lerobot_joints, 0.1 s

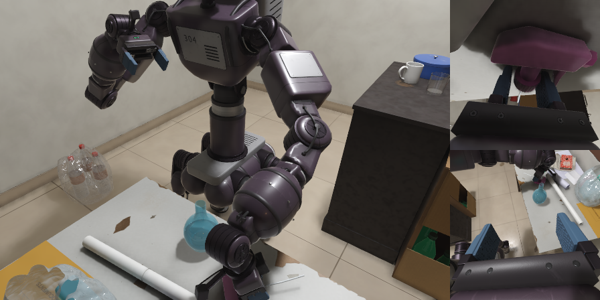R joints 56 25 -21 141 -116 84 3, 448 23 382, 18 86 -48, 98 -15 12, 94. L joints 51 53 -33 57 -130 98 -37, 645 536 22, -30 26 -92, -67 -74 1, 41. Torso joints 188. Camera 1020 725 663, -67 -50 -55, -60 80 0
{"right_j1.pos": 55.8, "right_j2.pos": 25.3, "right_j3.pos": -21.1, "right_j4.pos": 140.7, "right_j5.pos": -115.9, "right_j6.pos": 83.9, "right_j7.pos": 3.1, "right_grip.pos": 100, "left_j1.pos": 51.1, "left_j2.pos": 53.3, "left_j3.pos": -33.4, "left_j4.pos": 57.3, "left_j5.pos": -129.8, "left_j6.pos": 98.1, "left_j7.pos": -36.7, "left_grip.pos": 44, "t1.pos": 187.6}

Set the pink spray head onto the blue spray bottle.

{"right_j1.pos": 55.8, "right_j2.pos": 25.3, "right_j3.pos": -21.1, "right_j4.pos": 140.7, "right_j5.pos": -116.0, "right_j6.pos": 83.9, "right_j7.pos": 3.1, "right_grip.pos": 100, "left_j1.pos": 51.1, "left_j2.pos": 53.3, "left_j3.pos": -33.4, "left_j4.pos": 57.3, "left_j5.pos": -129.8, "left_j6.pos": 98.1, "left_j7.pos": -36.7, "left_grip.pos": 32, "t1.pos": 187.6}
